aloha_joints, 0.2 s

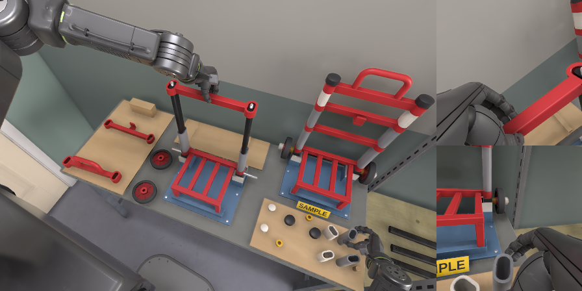R joints 29 50 -43 31 139 -33 -39, 526 -528 85, 26 50 -83, 88 -47 0, 53, tips 13 7 104, 19 72 106, 5 73 105, -8 34 55, -18 33 51. L joints 115 22 -112 100 74 -64 93, 564 16 438, 0 -13 -99, -99 -11 2, 14, tips 13 -24 104, 20 -51 105, 5 -51 105, -9 -36 47, -18 -35 43. Torso joints 824. Base. Camera 154 -222 890, 50 26 -83, 46 -89 0
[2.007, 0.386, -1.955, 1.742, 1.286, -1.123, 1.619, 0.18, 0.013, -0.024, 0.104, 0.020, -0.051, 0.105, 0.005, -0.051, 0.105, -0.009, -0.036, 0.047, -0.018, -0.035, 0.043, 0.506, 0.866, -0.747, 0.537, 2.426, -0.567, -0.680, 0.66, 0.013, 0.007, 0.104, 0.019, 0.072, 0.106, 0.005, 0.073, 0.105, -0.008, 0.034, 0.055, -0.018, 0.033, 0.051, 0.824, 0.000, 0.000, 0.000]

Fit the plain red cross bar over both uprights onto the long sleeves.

[1.951, 0.370, -2.019, 1.756, 1.193, -1.068, 1.700, 0.01, 0.014, -0.040, 0.099, 0.019, -0.044, 0.103, 0.005, -0.043, 0.101, -0.009, -0.036, 0.047, -0.018, -0.035, 0.043, 0.504, 0.870, -0.748, 0.543, 2.426, -0.565, -0.677, 0.66, 0.013, 0.007, 0.104, 0.019, 0.072, 0.106, 0.005, 0.073, 0.105, -0.008, 0.034, 0.055, -0.018, 0.033, 0.050, 0.824, 0.000, 0.000, 0.000]
